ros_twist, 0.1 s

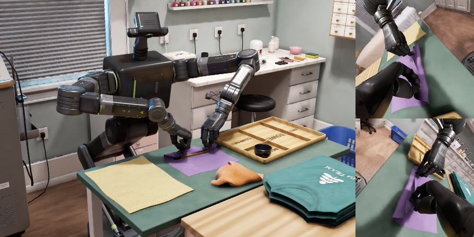R 460 -71 34, 0 0 -100, 19 98 0, 0, tips 16 62 114, 23 55 123, 5 35 114, -10 42 60, -22 42 54. L 463 77 33, 0 0 -100, -16 99 0, 0, tips 17 -42 123, 24 -57 126, 6 -55 124, -10 -41 59, -21 -40 53. Base. Camera 1704 -1001 738, -76 56 -34, 59 81 1

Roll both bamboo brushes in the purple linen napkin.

right_twist: {linear: {x: 0.002, y: -0.012, z: 0.001}, angular: {x: 0.00, y: 0.00, z: 0.00}}
right_gripper: {position: 0.040}
right_thumb: {thumb_x: 0.000, thumb_y: 0.000, thumb_z: 0.000}
right_index: {index_x: 0.000, index_y: 0.000, index_z: 0.000}
right_middle: {middle_x: 0.000, middle_y: 0.000, middle_z: 0.000}
right_ring: {ring_x: 0.000, ring_y: 0.000, ring_z: 0.000}
right_little: {little_x: -0.010, little_y: 0.006, little_z: 0.008}
left_twist: {linear: {x: 0.012, y: 0.019, z: 0.007}, angular: {x: 0.00, y: 0.00, z: 0.00}}
left_gripper: {position: 0.049}
left_thumb: {thumb_x: -0.004, thumb_y: 0.044, thumb_z: -0.005}
left_index: {index_x: -0.023, index_y: -0.037, index_z: -0.010}
left_middle: {middle_x: 0.001, middle_y: -0.074, middle_z: -0.003}
left_ring: {ring_x: 0.000, ring_y: 0.000, ring_z: 0.000}
left_little: {little_x: 0.000, little_y: 0.000, little_z: 0.000}
cmd_vel: {linear: {x: 0.000, y: 0.000}, angular: {z: 0.00}}
